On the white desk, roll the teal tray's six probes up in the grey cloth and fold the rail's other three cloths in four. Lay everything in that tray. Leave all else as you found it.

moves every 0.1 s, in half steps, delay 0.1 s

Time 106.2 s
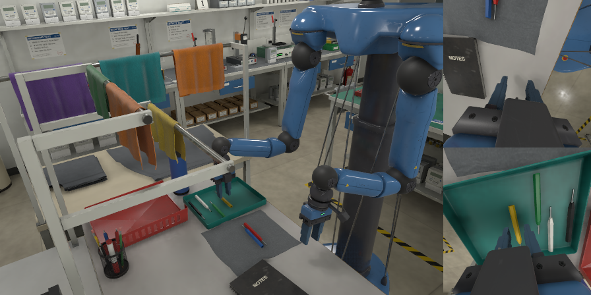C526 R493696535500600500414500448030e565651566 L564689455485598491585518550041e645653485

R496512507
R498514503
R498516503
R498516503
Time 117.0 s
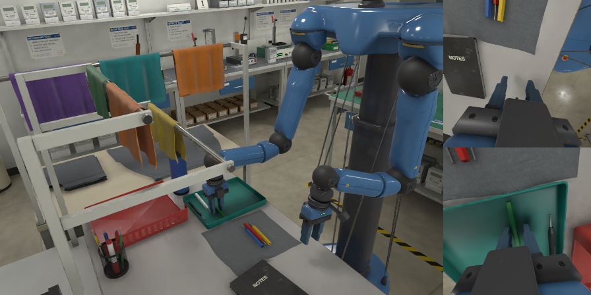C526 R485704520500600500413500450028e555648559 L564689455485598491585518550041e645653485

hold
R502506501501500498496
hold
hold
hold
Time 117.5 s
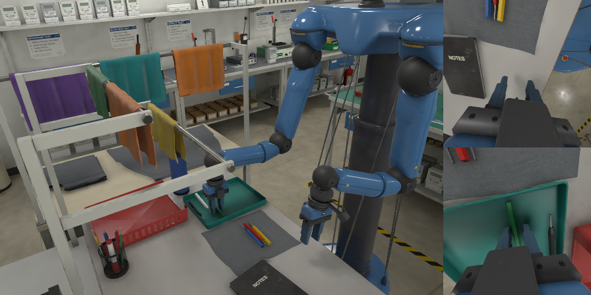C526 R485704520499600500413499450028e555648559 L564689455485598491585518550041e645653485

hold
R502506501501500498496
hold
R500502500498500499496
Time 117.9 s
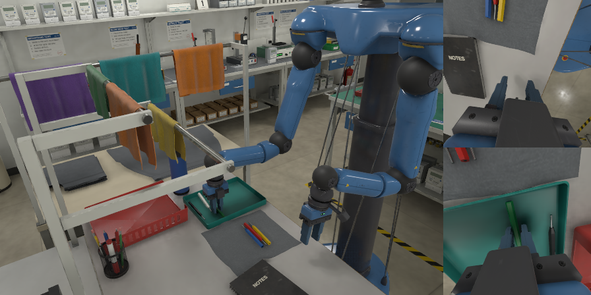C526 R485705520500600500413500450020e555648559 L564689455485598491585518550041e645653485

R500498500
R500498500500500500496
hold
R500500500500500500496
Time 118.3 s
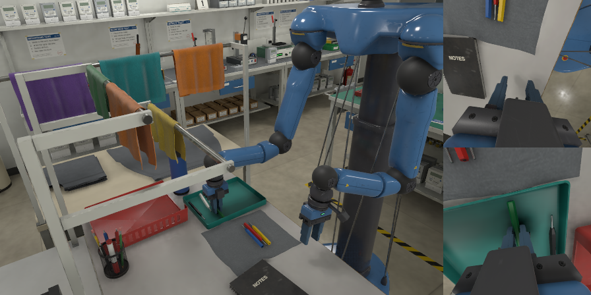C526 R485705520500600500413500450014e555648559 L564689455485598491585518550041e645653485

hold
hold
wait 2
R500486500
R500474500
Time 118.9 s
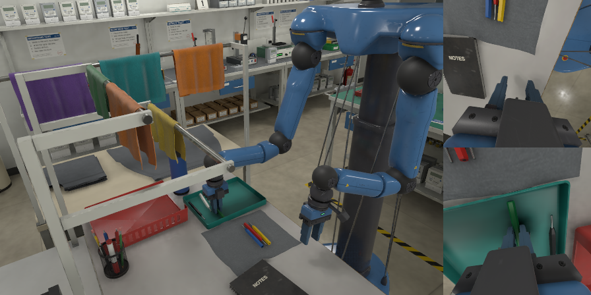C526 R485705520500600500413500450013e555648559 L564689455485598491585518550041e645653485

R501470498500502500500
R501472498
R501476498
R502482497
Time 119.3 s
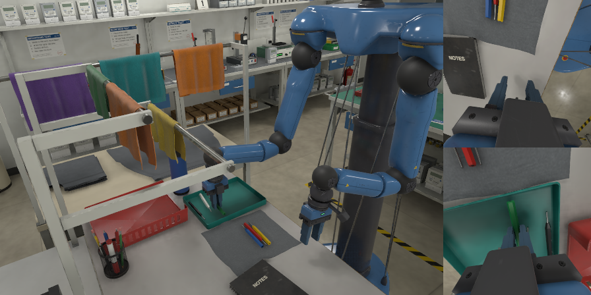C526 R485699520500600500413500451013e555648559 L564689455485598491585518550041e645653485

R507486492
R511488488
R522490480
R530490471
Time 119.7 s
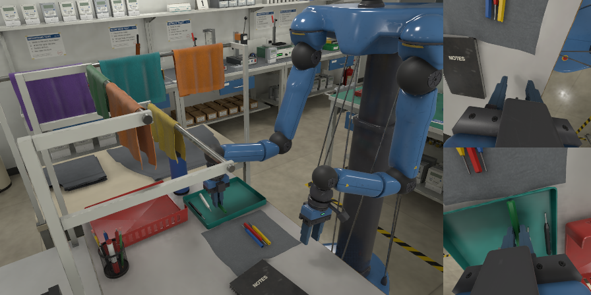C526 R487696517500600500413500451013e555648558 L564689455485598491585518550041e645653485

R537492466
R542492461
R543494460500498500500
R543496460
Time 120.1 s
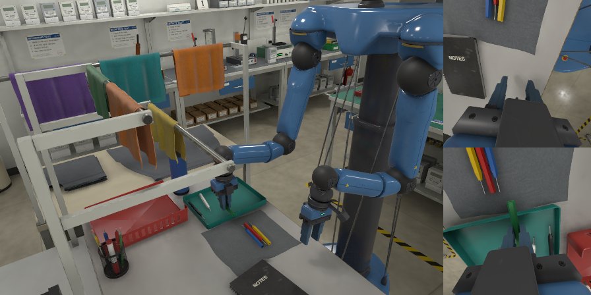C526 R496694510500600500413500451013e558649557 L564689455485598491585518550041e645653485

R543496460
R541498463
R538500464
R538502464
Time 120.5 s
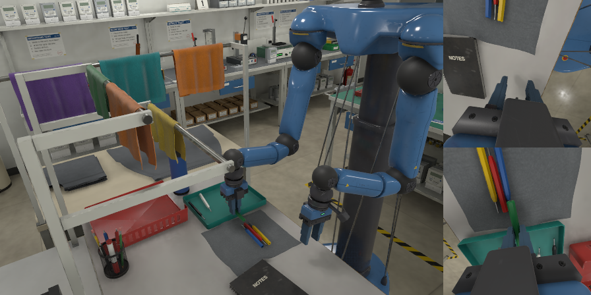C526 R505693501500600500413500450013e562649556 L564689455485598491585518550041e645653485

R540504465
R540504465501498498500
R540506465
R538508464
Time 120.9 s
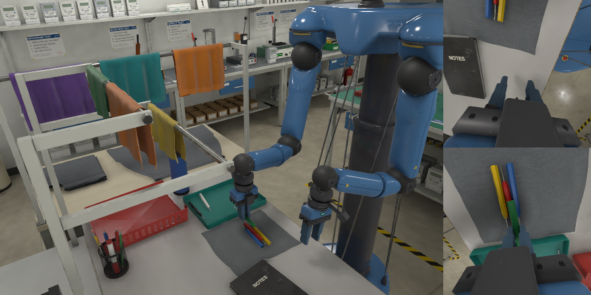C526 R513694493500600501414501449013e564649554 L564689455485598491585518550041e645653485

R536508468
R532508472
R524510477
R517510482
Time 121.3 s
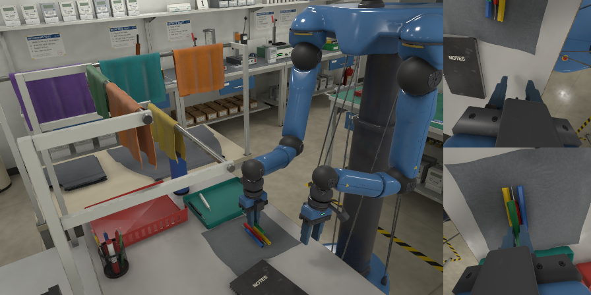C526 R521696486500600501414501449013e565649552 L564689455485598491585518550041e645653485

R511510488
R507510492
R504512493
R503512495
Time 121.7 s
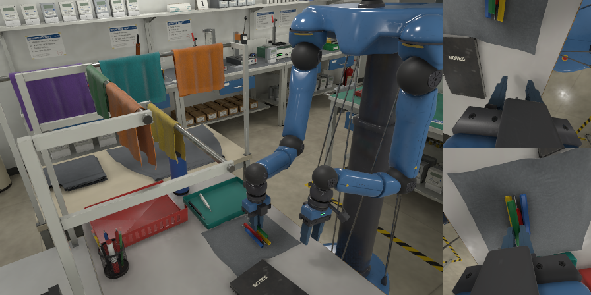C526 R523699484500600501414501449013e566649551 L564689455485598491585518550041e645653485

R502514497
R501514498
hold
hold
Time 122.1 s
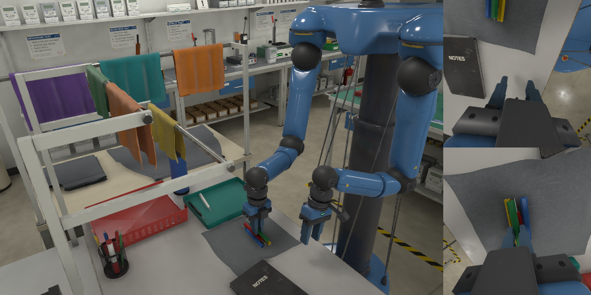C526 R523702483501600501414501449013e566649550 L564689455485598491585518550041e645653485

hold
R500500500499500502507
hold
R500500500500500500510
R500500500500500500507
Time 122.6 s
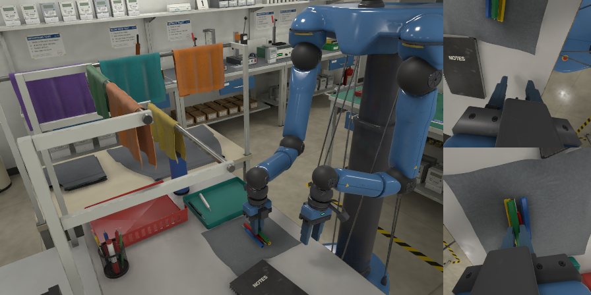C526 R523702483500600500414500449013e566649551 L564689455485598491585518550041e645653485

hold
hold
hold
hold
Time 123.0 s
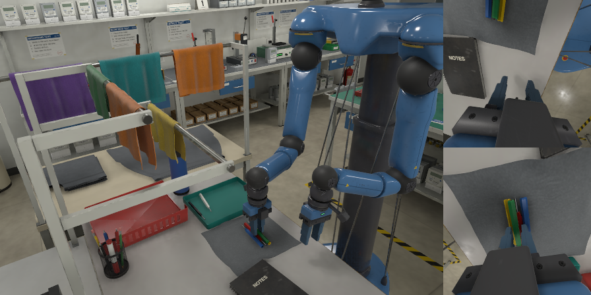C526 R523702483500600500414500449020e566649551 L564689455485598491585518550041e645653485

R502494501
R500488500
R500480500
R500470500
R500472500
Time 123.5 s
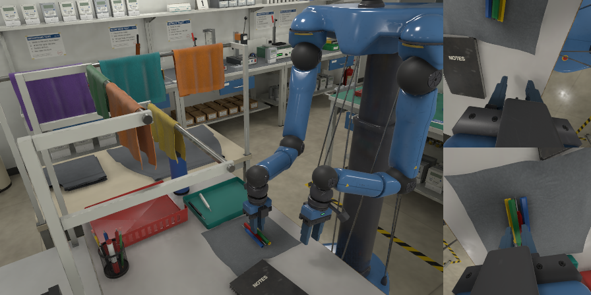C526 R523700483500600500414500449020e566649550 L564689455485598491585518550041e645653485

R500484500
hold
hold
hold
R484496512500500500503
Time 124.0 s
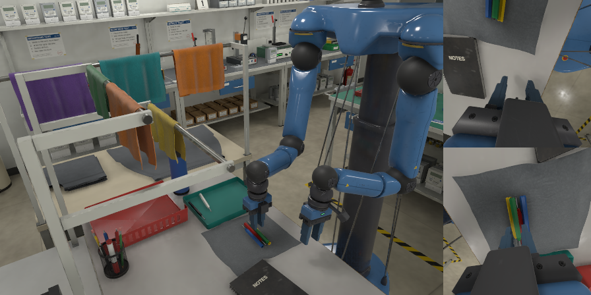C526 R523696483500600500414500449020e566649550 L564689455485598491585518550041e645653485

R468490525500502500505
R461488533
R460492535500504500505
R459494537
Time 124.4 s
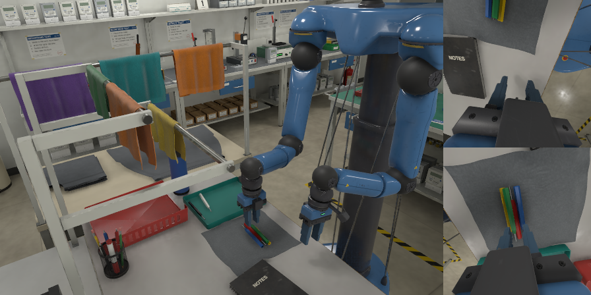C526 R518694488500600500413500450025e564649551 L564689455485598491585518550041e645653485

R459494537500504500503
R459494537
R456496538502502501500
R455498539502504501500
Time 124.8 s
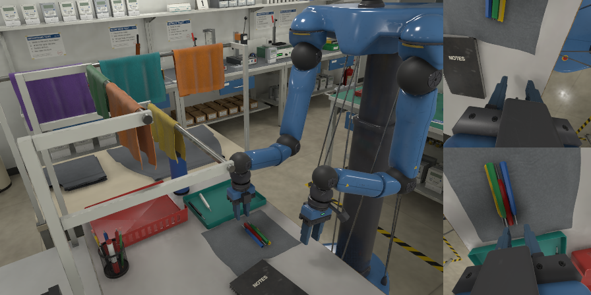C526 R509693496500600500412500452030e562649554 L564689455485598491585518550041e645653485

R456498542500504500500
R451500546500504500500
R447502551500504500503
R441504557
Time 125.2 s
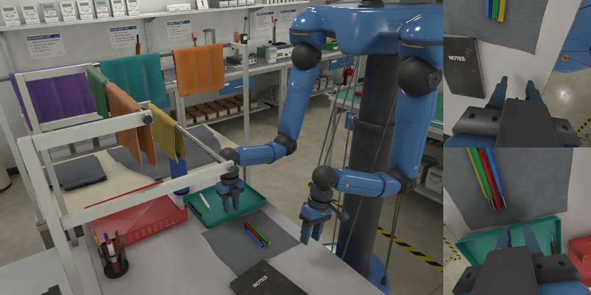C526 R499693505500600500411500455030e559649555 L564689455485598491585518550041e645653485

R438506562500504500500
R437508564
R438508562502504501500
R443508558502504501500
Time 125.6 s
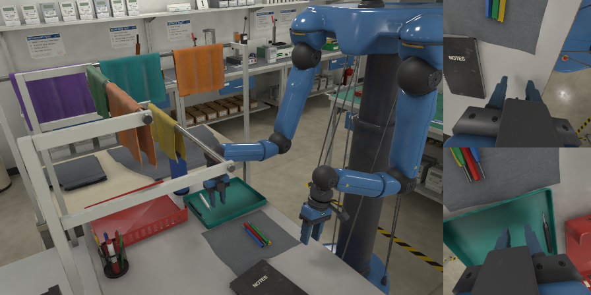C526 R485694518501600500410501457033e553648558 L564689455485598491585518550041e645653485

R452510549
R465510538499504502500
R477512526
R488512514502502501500
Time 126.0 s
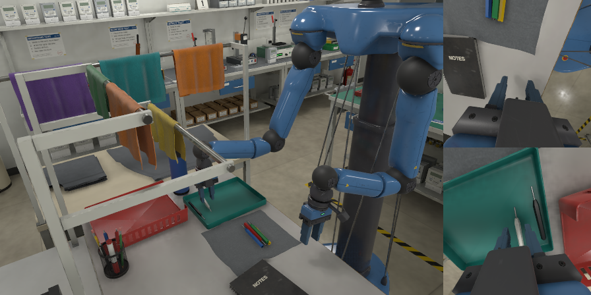C526 R475697529501600500408500460033e548646560 L564689455485598491585518550041e645653485

R496512507
R498514503
R498514503
R499516502
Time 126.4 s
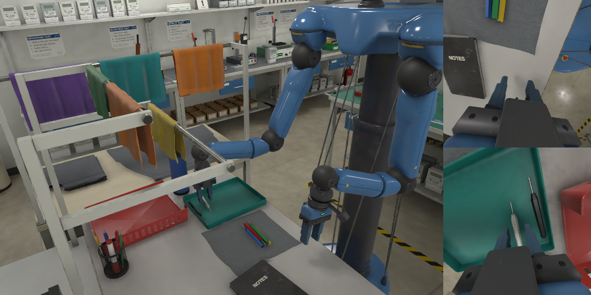C526 R473700531500600500408500460033e547646560 L564689455485598491585518550041e645653485

R499518502
R499518502
R500516500
R500510500
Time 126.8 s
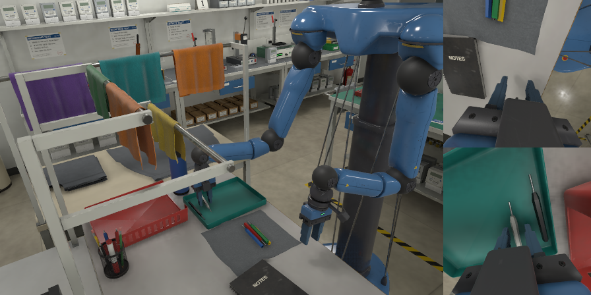C526 R472703532500600500408500460033e547646560 L564689455485598491585518550041e645653485

hold
hold
R500500500500500500496
hold
hold
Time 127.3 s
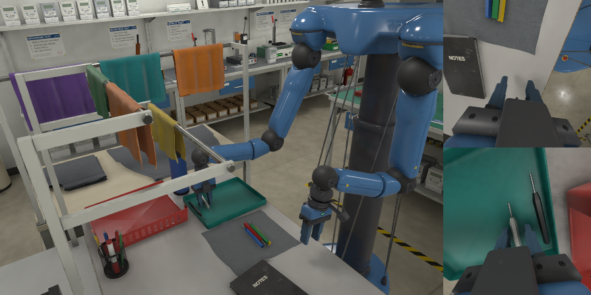C526 R472705532500600500408500460033e547646560 L564689455485598491585518550041e645653485

hold
R502498501500500500496
hold
R500500500500500500496
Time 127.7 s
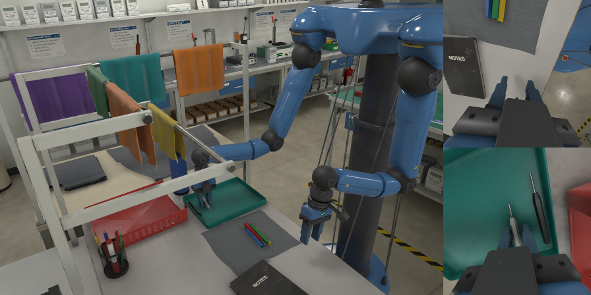C526 R472705532500600500408500460025e547646560 L564689455485598491585518550041e645653485

hold
R500500500500500500496
hold
R500498500500500500496
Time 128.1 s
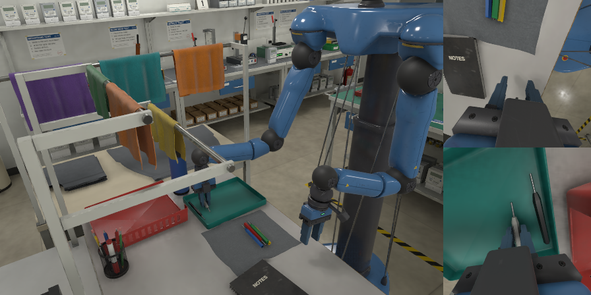C526 R472705532500600501408500460017e547646560 L564689455485598491585518550041e645653485

hold
R500500500500500500496
hold
hold
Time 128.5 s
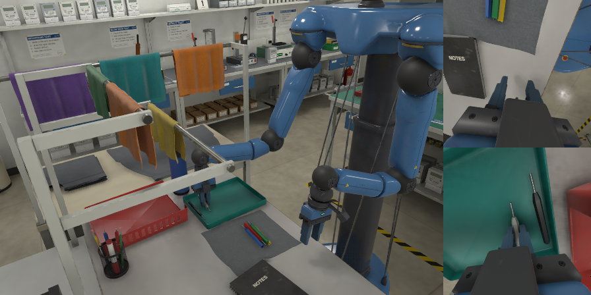C526 R472705532500600501408500460013e547646560 L564689455485598491585518550041e645653485

hold
R500486500500500500505
R501472498
R501470498
R503474499
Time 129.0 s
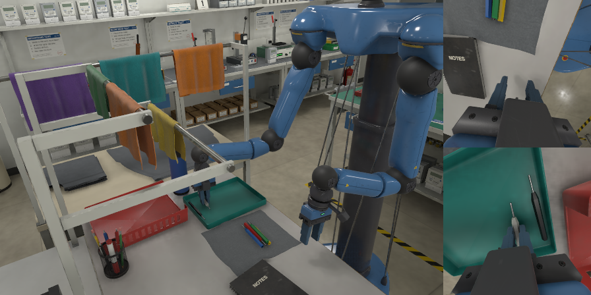C526 R472701532500600501408500461013e547646560 L564689455485598491585518550041e645653485

R501478498497502501500
R502480497
R508486493500498500500
R516488484
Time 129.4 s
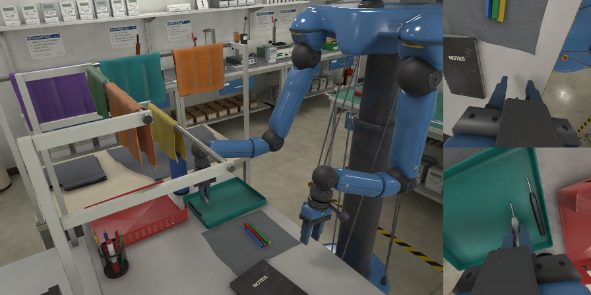C526 R473697531500600499408499461013e547646560 L564689455485598491585518550041e645653485

R527490472500496500500
R537490461500496500500
R547492453500496500500
R551492446500496500500
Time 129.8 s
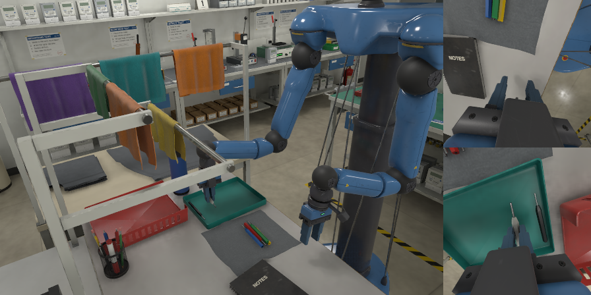C526 R480695524500600500409500458013e550647559 L564689455485598491585518550041e645653485

R554494443
R555496441499496497500
R553496442
R551498446500496500500
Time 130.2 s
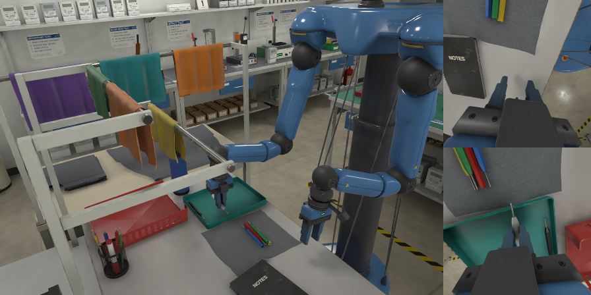C526 R491693511500600500410500456013e556648557 L564689455485598491585518550041e645653485

R549500449500496500500
R548500451498496499500
R550500450498496499500
R552500447500496500500
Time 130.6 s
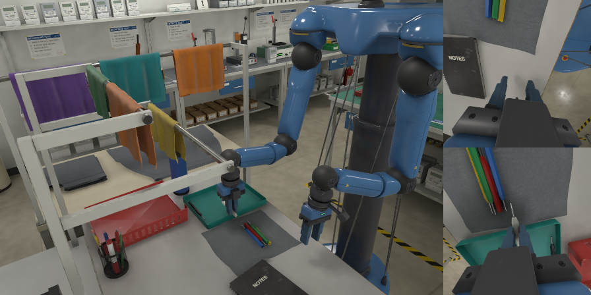C526 R502693500500600500411500453013e559648554 L564689455485598491585518550041e645653485

R552502447500496500500
R550502447
R544502454498496499500
R538502460
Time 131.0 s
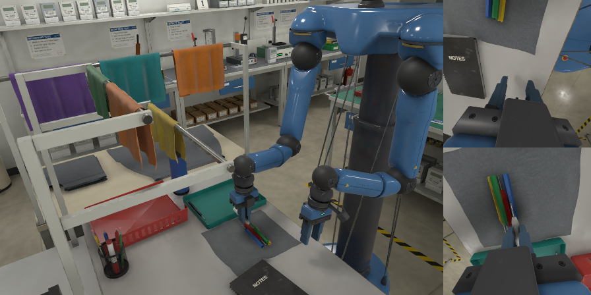C526 R513694489500600500413500451013e562648551 L564689455485598491585518550041e645653485

R531504469500496500500
R522504478
R513506484
R508508490
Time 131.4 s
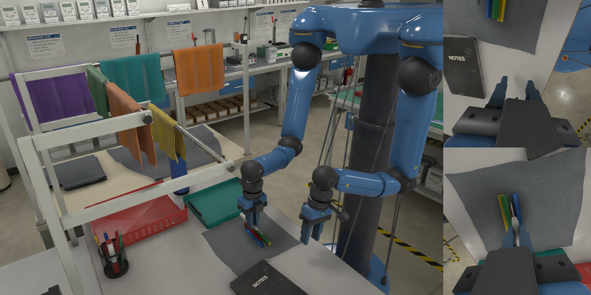C526 R519695482500600500414500449013e563648548 L564689455485598491585518550041e645653485

R504510493
R503512495
R502514497
R501516498
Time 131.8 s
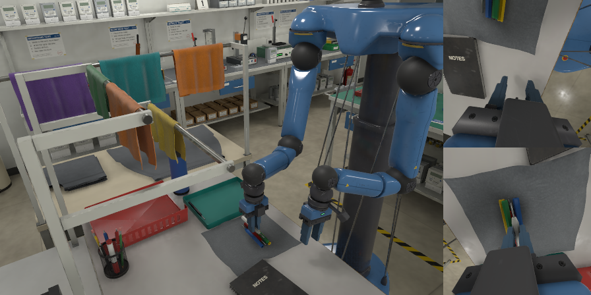C526 R520697481500600500414500449013e564648548 L564689455485598491585518550041e645653485

R501510498
hold
hold
hold
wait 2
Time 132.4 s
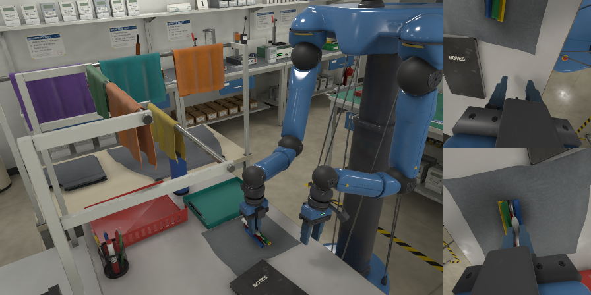C526 R520699481500600500414500449013e564648548 L564689455485598491585518550041e645653485

hold
hold
hold
R500500500500500500507
hold
R500500500500500500510
R500498500500500500507
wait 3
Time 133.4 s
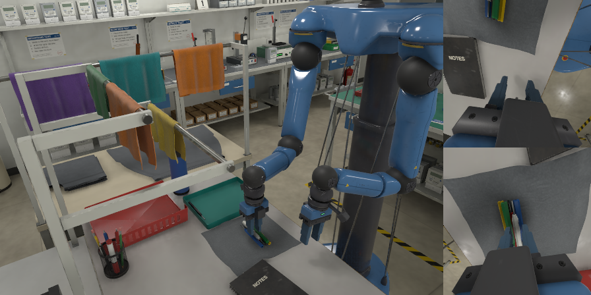C526 R520699480500600500414500449023e564648548 L564689455485598491585518550041e645653485

hold
R500496500
R500490500
R500480500
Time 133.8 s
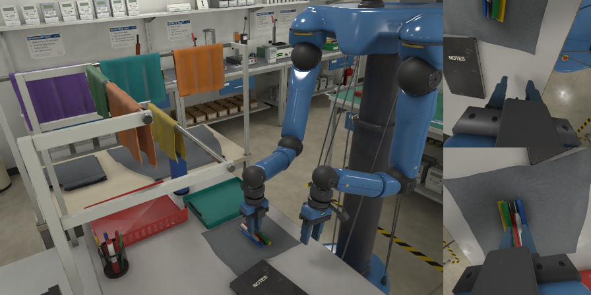C526 R520699480500600500414500449020e564648547 L564689455485598491585518550041e645653485

R500470500
R500472500
R502486501
hold
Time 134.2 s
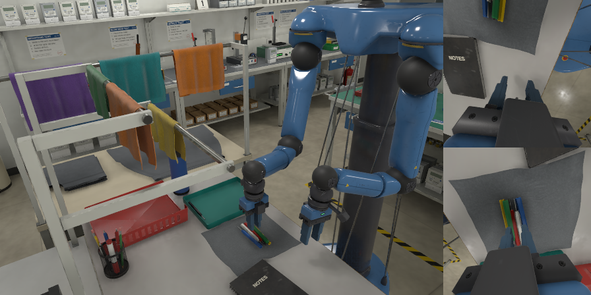C526 R520694480500600500414500449020e563647547 L564689455485598491585518550041e645653485

R500500500
hold
R489498508
R470494522500498500500
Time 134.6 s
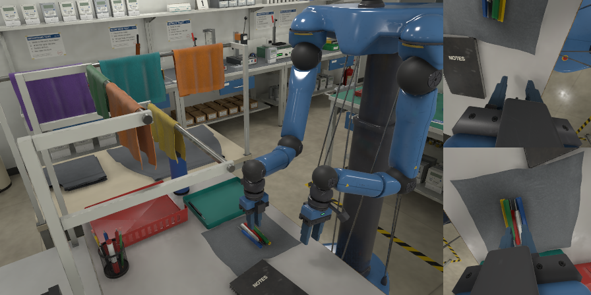C526 R520693480500600500414500449020e563647547 L564689455485598491585518550041e645653485

R457492531500498500503
R452494533
R452496533
R455496532
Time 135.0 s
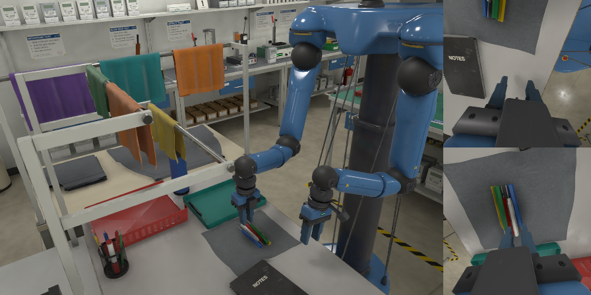C526 R512692486500600500414500448020e561647548 L564689455485598491585518550041e645653485

R457496533
R457498533
R457498533500498500503
R455498532
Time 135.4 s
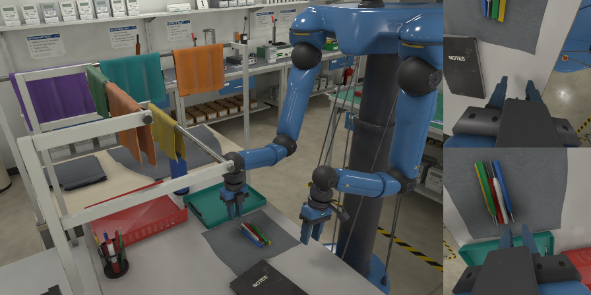C526 R502692493500600500414500448023e557647550 L564689455485598491585518550041e645653485

R455500532
R457500533
R457502533
R457504533
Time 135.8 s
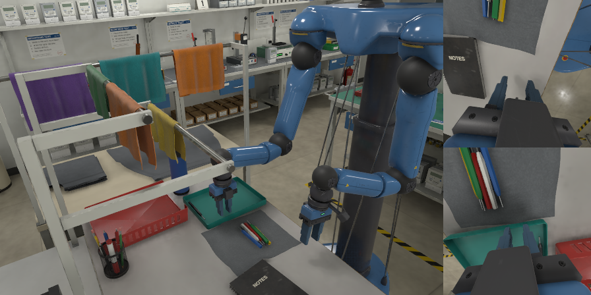C526 R492691501500600500415500448026e553646551 L564689455485598491585518550041e645653485

R458504534
R458506534
R459508532
R459508532
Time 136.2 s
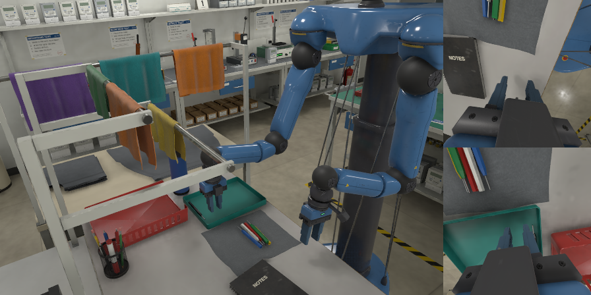C526 R483693508500600500415500448026e549645552 L564689455485598491585518550041e645653485

R458510534
R458512534
R459512532502498501500
R459512532
